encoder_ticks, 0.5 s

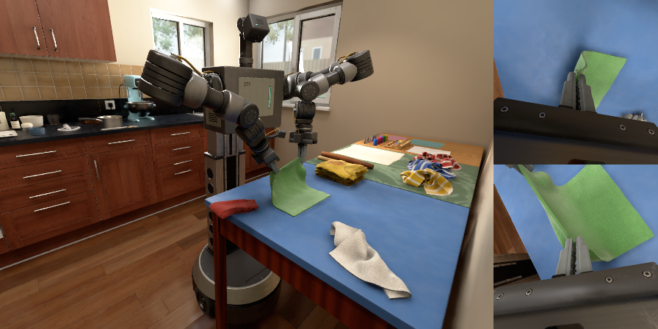R joints 99 45 -120 139 -31 -13 -77, 364 -115 965, 5 61 -79, 93 -31 -19, 4. L joints 106 6 -110 137 -65 -10 131, 350 67 963, 11 -9 -99, 99 6 10, 3. Torso joints 762. Base. Camera 905 -738 1266, -71 62 -33, 66 75 2
3169,2555,688,3624,1698,1900,1172,4,3258,2113,791,3604,1307,1934,3536,3,762,0,0,2048

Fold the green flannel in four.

3186,2509,681,3538,1681,1961,1366,0,3207,2218,797,3404,1358,2151,3269,1,767,0,0,2048
